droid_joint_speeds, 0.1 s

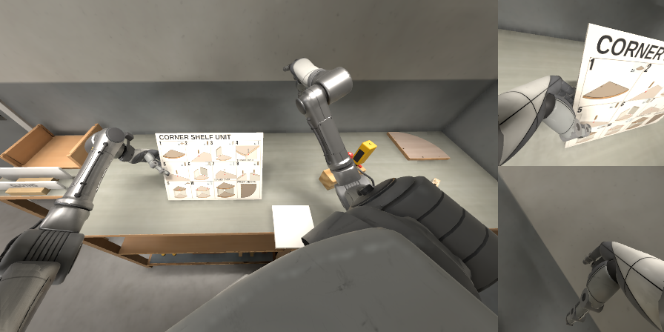R joints 12 39 17 126 16 -67 6, 607 -544 387, 59 -37 -72, 78 4 62, 73, tips 9 -10 133, 17 112 134, 7 47 80, -11 43 71. L joints 54 17 -32 63 75 -83 29, 679 7 128, -67 -42 -62, -74 45 50, 32, tips 14 -25 134, 25 -73 136, 7 -75 135, -11 -75 131. Torso joints 825. Base. Head -32 50. Camera 121 -43 698, 54 -34 -77, -53 -85 0

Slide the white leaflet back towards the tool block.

[0.00, 0.00, 0.00, 0.00, 0.00, 0.00, 0.00, 0.29, 0.000, 0.000, 0.000, 0.000, 0.000, 0.000, 0.000, 0.000, 0.000, 0.000, 0.000, 0.000, 0.00, 0.00, 0.00, 0.00, 0.00, 0.00, 0.00, 0.77, 0.002, -0.011, 0.000, 0.000, 0.018, 0.000, 0.000, 0.015, 0.000, 0.000, 0.014, 0.000, 0.000, 0.000, 0.000, 0.00, 0.00, 0.00]
